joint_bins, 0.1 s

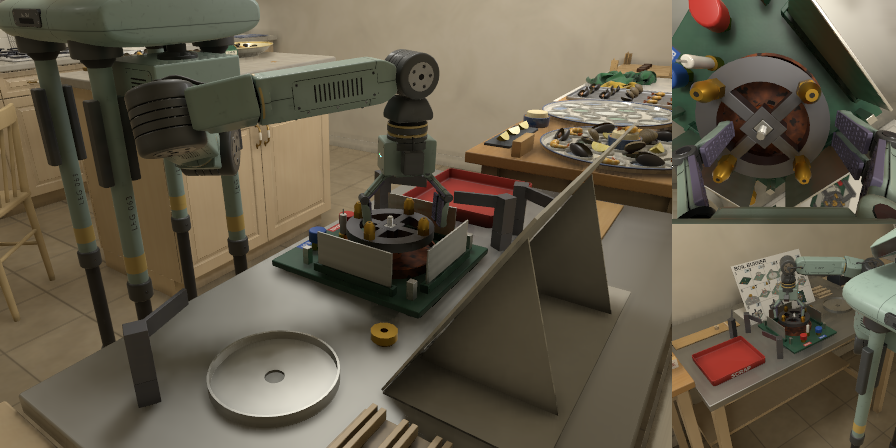R joints 51 111 -77 110 -66 95 -76, 659 62 81, 0 -1 -100, 66 75 -1, 112. Torso joints 554. Base. Camera 1114 -643 445, -60 70 -40, 76 64 -2

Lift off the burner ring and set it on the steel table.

128 128 127 129 127 127 128 237 128 128 128 128
